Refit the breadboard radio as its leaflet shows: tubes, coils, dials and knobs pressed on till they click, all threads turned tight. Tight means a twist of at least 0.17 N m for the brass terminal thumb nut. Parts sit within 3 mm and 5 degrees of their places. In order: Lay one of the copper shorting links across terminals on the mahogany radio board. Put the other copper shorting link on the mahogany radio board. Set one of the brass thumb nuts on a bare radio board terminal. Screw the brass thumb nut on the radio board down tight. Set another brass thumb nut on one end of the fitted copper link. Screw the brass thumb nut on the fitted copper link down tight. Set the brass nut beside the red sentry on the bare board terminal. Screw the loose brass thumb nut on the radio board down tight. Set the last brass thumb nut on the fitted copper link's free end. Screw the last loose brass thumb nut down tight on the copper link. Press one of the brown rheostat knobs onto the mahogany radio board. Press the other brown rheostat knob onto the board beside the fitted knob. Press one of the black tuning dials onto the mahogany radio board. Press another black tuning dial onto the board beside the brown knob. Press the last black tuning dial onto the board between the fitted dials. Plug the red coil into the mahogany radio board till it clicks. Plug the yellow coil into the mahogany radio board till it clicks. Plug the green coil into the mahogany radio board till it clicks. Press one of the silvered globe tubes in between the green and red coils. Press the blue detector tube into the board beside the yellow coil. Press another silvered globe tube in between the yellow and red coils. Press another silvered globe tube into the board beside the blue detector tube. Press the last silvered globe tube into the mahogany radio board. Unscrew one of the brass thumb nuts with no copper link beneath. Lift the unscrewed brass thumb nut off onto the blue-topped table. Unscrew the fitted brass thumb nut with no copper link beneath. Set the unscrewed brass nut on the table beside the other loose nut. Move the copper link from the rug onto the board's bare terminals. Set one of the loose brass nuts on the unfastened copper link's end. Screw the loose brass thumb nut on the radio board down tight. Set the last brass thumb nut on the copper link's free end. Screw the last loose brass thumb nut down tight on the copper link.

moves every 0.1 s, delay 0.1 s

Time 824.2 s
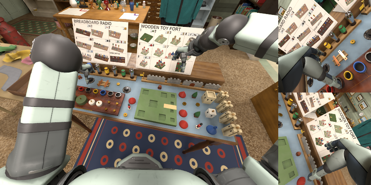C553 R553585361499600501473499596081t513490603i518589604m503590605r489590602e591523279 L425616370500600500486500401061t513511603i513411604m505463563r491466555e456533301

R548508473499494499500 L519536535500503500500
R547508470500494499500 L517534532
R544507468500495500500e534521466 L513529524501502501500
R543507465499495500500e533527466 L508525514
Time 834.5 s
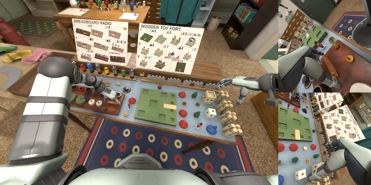C553 R598592319499600500451499587081t513490603i518589604m503590605r489590602e628565243 L456645342500600500402500519061t513511603i513411604m505463562r491466555e441553309

L483476522500476500500
L474481535500465500500
L469486542500459500500
L468491545500457500500
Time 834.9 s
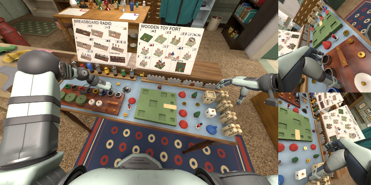C553 R598592320499600500451499587081t513490603i518589604m503590605r489590602e628565243 L448636353500600499402500481061t513511603i513411604m505463562r491466555e435546307

L468494547501458500500
L467496547501458500500
L467497547501457501500
L468499544500459501500
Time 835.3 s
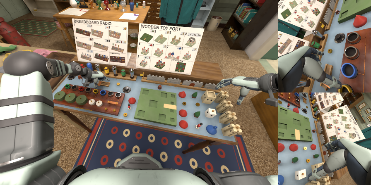C553 R598592320499600500451499587081t513490603i518589604m503590605r489590602e628565243 L434633373500600500431500428061t513511603i513411604m505463562r491466555e429545305

L472500542500462501500
L477505533501469501500
L485511522501480501500
L492512510500489500500
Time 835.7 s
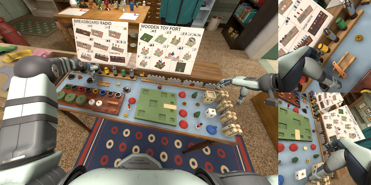C553 R598592319499600500451499587081t513490603i518589604m503590605r489590602e628564243 L423634388500600500474500403061t513511603i513411604m505463562r491466555e429550306

L497506503
hold
L500501499
hold
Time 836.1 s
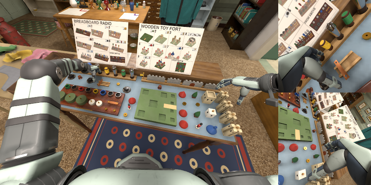C553 R598592319499600500451499587081t513490603i518589604m503590605r489590602e628565243 L422636390500600500481500402061t513511603i513411604m505463562r491466555e429553308

hold
hold
L500512498
L500524498501499501500
L499530499
